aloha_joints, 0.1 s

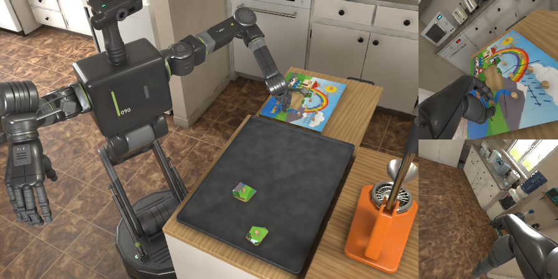R joints 124 46 -79 74 -107 104 -136, 530 -349 460, 0 0 -100, 92 -39 0, 96, tips 15 -12 123, 21 106 124, 4 106 125, -13 107 122, -28 104 102. L joints 78 105 -105 113 57 -93 145, 168 615 12, 0 3 -100, 63 -78 -2, 18, tips 15 -31 124, 23 -64 126, 7 -63 125, -10 -42 59, -22 -41 53. Torso joints 296. Base. Camera 1195 -278 1102, -66 32 -68, 51 86 -8
[1.361, 1.830, -1.826, 1.979, 0.992, -1.618, 2.531, 0.19, 0.015, -0.031, 0.124, 0.023, -0.064, 0.126, 0.007, -0.063, 0.125, -0.010, -0.042, 0.059, -0.022, -0.041, 0.053, 2.167, 0.802, -1.387, 1.292, -1.859, 1.811, -2.375, 1.00, 0.015, -0.012, 0.123, 0.021, 0.106, 0.124, 0.004, 0.106, 0.125, -0.013, 0.107, 0.122, -0.028, 0.104, 0.102, 0.296, 0.000, 0.000, 0.000]

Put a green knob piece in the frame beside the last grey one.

[1.375, 1.844, -1.741, 2.032, 0.988, -1.689, 2.437, 0.29, 0.015, -0.025, 0.124, 0.023, -0.068, 0.126, 0.006, -0.068, 0.125, -0.010, -0.041, 0.063, -0.021, -0.039, 0.057, 2.166, 0.802, -1.387, 1.292, -1.859, 1.811, -2.375, 1.00, 0.015, -0.012, 0.123, 0.021, 0.106, 0.124, 0.004, 0.106, 0.125, -0.013, 0.107, 0.122, -0.028, 0.104, 0.102, 0.296, 0.000, 0.000, 0.000]
